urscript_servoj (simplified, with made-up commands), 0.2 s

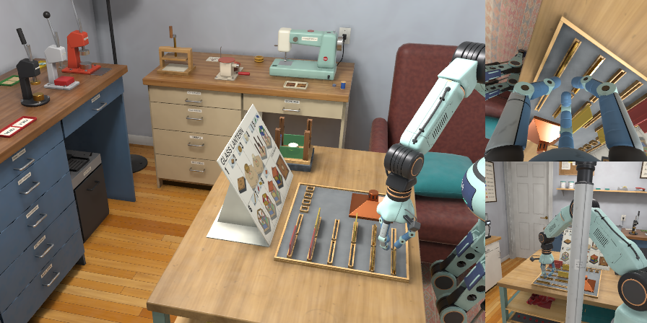R joints -49 46 80 -6 51 57, 376 452 924, 0 -1 -100, 100 -7 0, 21, tips 0 -18 147, 16 9 146, -16 9 146. Torso joints 306. Base. Camera 560 1626 1780, 17 -86 -48, -98 -19 0
servoj([-0.8633, 0.8011, 1.4028, -0.0983, 0.8818, 0.9923])
rq_move(218)
set_thumb([0.000, -0.018, 0.147])
set_index([0.016, 0.009, 0.146])
set_middle([-0.016, 0.009, 0.146])
set_torso([0.306])
set_base([0.000, 0.000, 0.0000])

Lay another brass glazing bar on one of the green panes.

servoj([-0.8920, 0.8308, 1.3695, -0.0939, 0.8825, 1.0180])
set_index([0.016, 0.010, 0.146])
